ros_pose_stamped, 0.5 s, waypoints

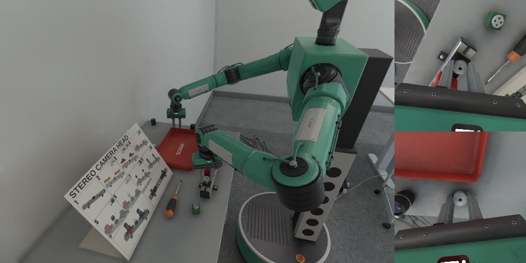R 736 -98 17, 1 -1 -100, 97 26 0, 24. L 445 374 92, 0 0 -100, 91 40 0, 24. Base. Camera 313 1031 744, 21 -82 -54, -97 -25 -1
right_pose: {position: {x: 0.7361, y: -0.0981, z: 0.0170}, orientation: {x: 0.610, y: 0.792, z: -0.001, w: 0.004}}
right_gripper: {position: 0.0240}
left_pose: {position: {x: 0.4448, y: 0.3738, z: 0.0921}, orientation: {x: 0.546, y: 0.838, z: 0.002, w: 0.000}}
left_gripper: {position: 0.0243}
base: {forward: 0.0000, left: 0.0000, turn_left: 0.000}

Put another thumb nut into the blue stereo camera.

right_pose: {position: {x: 0.7360, y: -0.0981, z: 0.0171}, orientation: {x: 0.610, y: 0.792, z: 0.000, w: 0.004}}
right_gripper: {position: 0.0003}
left_pose: {position: {x: 0.4446, y: 0.3737, z: 0.0819}, orientation: {x: 0.546, y: 0.838, z: 0.002, w: 0.000}}
left_gripper: {position: 0.0000}
